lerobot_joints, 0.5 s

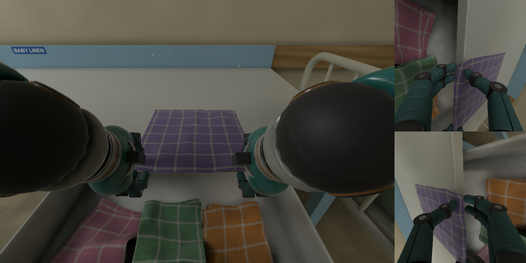R joints 69 42 -90 119 -160 83 104, 444 -96 807, 64 -2 -77, -77 -1 -64, 11, tips 0 -14 145, 12 14 146, -12 16 146. L joints 82 44 -106 121 -158 75 118, 444 112 809, 65 -1 -76, 76 1 65, 13, tips 0 15 145, 12 -14 147, -12 -17 146. Torso joints 484. Base. Head 0 34. Camera 197 0 1058, 83 0 -56, 0 -100 0
{"right_j1.pos": 68.9, "right_j2.pos": 42.2, "right_j3.pos": -89.9, "right_j4.pos": 118.9, "right_j5.pos": -160.1, "right_j6.pos": 83.2, "right_j7.pos": 103.6, "right_grip.pos": 9, "right_thumb_x.pos": 0.0, "right_thumb_y.pos": -13.6, "right_thumb_z.pos": 144.5, "right_index_x.pos": 11.5, "right_index_y.pos": 14.2, "right_index_z.pos": 146.1, "right_middle_x.pos": -11.5, "right_middle_y.pos": 15.8, "right_middle_z.pos": 146.1, "left_j1.pos": 82.3, "left_j2.pos": 44.4, "left_j3.pos": -106.0, "left_j4.pos": 121.0, "left_j5.pos": -158.3, "left_j6.pos": 75.1, "left_j7.pos": 118.0, "left_grip.pos": 11, "left_thumb_x.pos": 0.0, "left_thumb_y.pos": 15.0, "left_thumb_z.pos": 145.4, "left_index_x.pos": 11.5, "left_index_y.pos": -14.2, "left_index_z.pos": 146.5, "left_middle_x.pos": -11.5, "left_middle_y.pos": -17.0, "left_middle_z.pos": 146.3, "t1.pos": 483.6, "forward.pos": 0.0, "left.pos": 0.0, "turn_left.pos": 0.0, "pan.pos": 0.0, "tilt.pos": 34.3}

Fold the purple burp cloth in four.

{"right_j1.pos": 69.4, "right_j2.pos": 42.6, "right_j3.pos": -89.4, "right_j4.pos": 119.6, "right_j5.pos": -159.3, "right_j6.pos": 83.6, "right_j7.pos": 103.3, "right_grip.pos": 0, "right_thumb_x.pos": 0.0, "right_thumb_y.pos": -3.8, "right_thumb_z.pos": 141.5, "right_index_x.pos": 11.5, "right_index_y.pos": 5.2, "right_index_z.pos": 143.9, "right_middle_x.pos": -11.5, "right_middle_y.pos": 8.4, "right_middle_z.pos": 143.5, "left_j1.pos": 82.9, "left_j2.pos": 44.9, "left_j3.pos": -105.6, "left_j4.pos": 121.8, "left_j5.pos": -157.5, "left_j6.pos": 75.4, "left_j7.pos": 117.6, "left_grip.pos": 0, "left_thumb_x.pos": 0.0, "left_thumb_y.pos": 5.4, "left_thumb_z.pos": 145.4, "left_index_x.pos": 11.5, "left_index_y.pos": -4.9, "left_index_z.pos": 146.6, "left_middle_x.pos": -11.5, "left_middle_y.pos": -9.6, "left_middle_z.pos": 146.3, "t1.pos": 483.7, "forward.pos": 0.0, "left.pos": 0.0, "turn_left.pos": 0.0, "pan.pos": 0.0, "tilt.pos": 34.3}
